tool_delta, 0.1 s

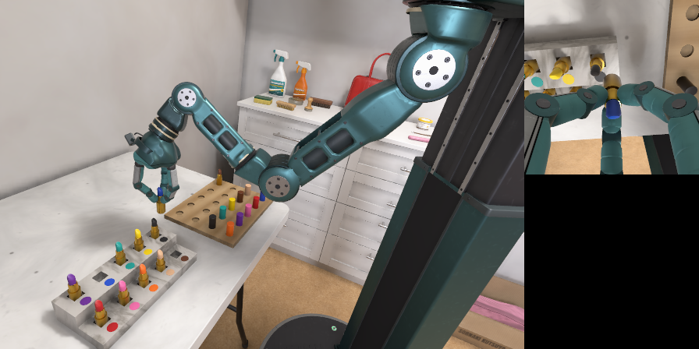R -199 387 581, 1 100 0, 87 -1 50, 10, tips 0 -13 152, 13 7 152, -10 6 152. Base. Camera 551, 6 46 89, 99 -12 0

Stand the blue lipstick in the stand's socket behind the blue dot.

R470455491501500501490t500511494i485491491m515492491 B500500500
